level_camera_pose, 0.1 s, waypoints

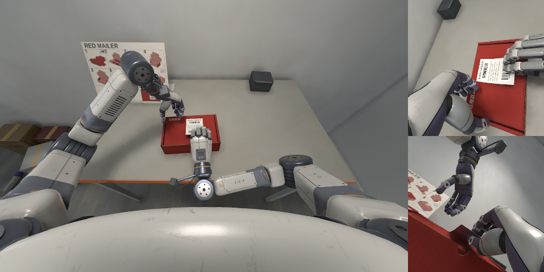R -33 465 325, -8 41 91, -4 -91 40, 1, tips 22 45 123, 21 57 123, 4 64 125, -13 65 121, -28 67 110. L -132 421 377, -16 96 -23, -69 -28 -67, 60, tips 15 -9 124, 21 -84 125, 4 -85 125, -13 -85 121, -27 -86 109. Base. Head 0 56. Camera 1345, 0 83 56, 100 0 0
R492616331492541591496409540001t500500500i500500500m500500500r500500500l500500500 L467605344484596477431472433060t500500500i500500500m500500500r500500500l500500500 B500500500 E500500

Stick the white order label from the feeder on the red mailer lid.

R492616331493541591497409541000t501504499i500496498m500501500 L479608344485596478431473433060i500501500 E495500
